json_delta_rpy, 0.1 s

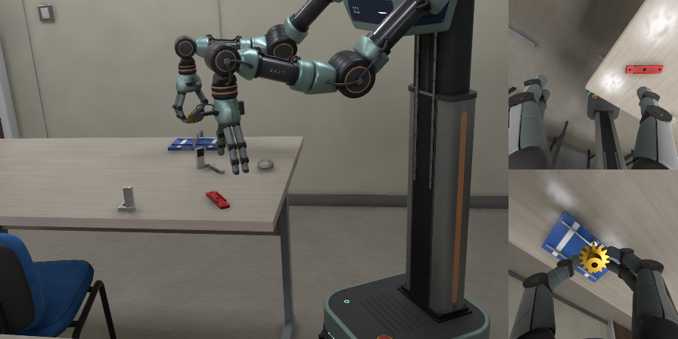R 528 -488 870, 0 0 -100, 97 23 0, 36, tips 0 -27 145, 12 27 146, -12 26 146. L 600 160 923, 0 0 -100, 0 -100 0, 126, tips 0 75 145, 12 -74 147, -12 -74 147. Base. Camera 987 1445 1366, -31 -89 -33, -94 35 -6

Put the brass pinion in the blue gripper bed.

{"right": {"position": {"x": -0.6, "y": -0.8, "z": -0.1}, "rotation": {"roll": 0.1, "pitch": -0.1, "yaw": 0.0}, "grip": 0.17}, "left": {"position": {"x": -0.6, "y": -0.9, "z": 0.6}}}
